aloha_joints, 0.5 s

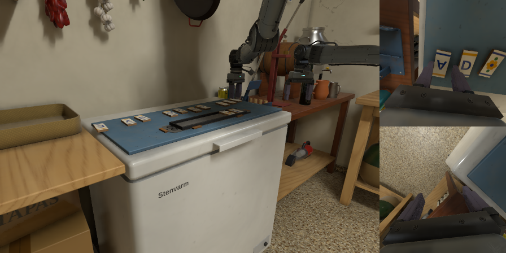R joints 14 -7 -29 80 6 -96 24, 463 -15 64, 0 0 -100, 0 100 0, 94. L joints 34 -2 1 50 20 -84 20, 605 264 44, 0 0 -100, -64 77 0, 45. Torso joints 594. Base. Camera -629 492 271, 95 2 -31, 2 -100 0
[0.591, -0.026, 0.026, 0.872, 0.342, -1.459, 0.348, 0.48, 0.238, -0.124, -0.511, 1.401, 0.105, -1.670, 0.420, 1.00, 0.594, 0.000, 0.000, 0.000]

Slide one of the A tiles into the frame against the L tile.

[0.614, -0.035, 0.040, 0.793, 0.316, -1.401, 0.347, 0.48, 0.238, -0.124, -0.511, 1.401, 0.105, -1.670, 0.420, 1.00, 0.594, 0.000, 0.000, 0.000]
